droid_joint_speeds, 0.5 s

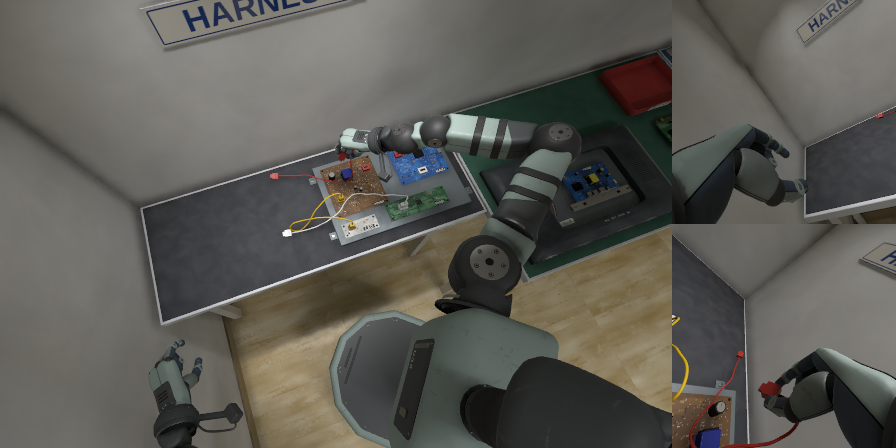R joints 80 110 86 119 22 11 -92, 416 -484 182, 29 -7 -95, 96 3 29, 7, tips 13 25 105, 13 53 106, 5 37 55, -8 35 49. L joints 116 58 63 120 18 10 -55, 522 96 294, 20 -46 -86, -81 41 -41, 21, tips 13 -16 104, 13 -63 105, 5 -37 62, -8 -34 55. Torso joints 764. Base. Camera 270 -3 985, 11 -33 -94, -94 -35 1

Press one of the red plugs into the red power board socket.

[-0.09, 0.18, -0.13, -0.12, -0.23, -0.30, -0.90, 1.00, 0.000, 0.000, 0.000, 0.000, 0.000, 0.000, 0.000, 0.000, 0.000, 0.000, 0.000, 0.000, 0.00, 0.00, 0.00, 0.00, 0.00, 0.00, 0.00, 0.74, 0.000, 0.000, 0.000, 0.000, 0.000, 0.000, 0.000, 0.000, 0.000, 0.000, 0.000, 0.000, 0.000, 0.000, 0.000, 0.000]
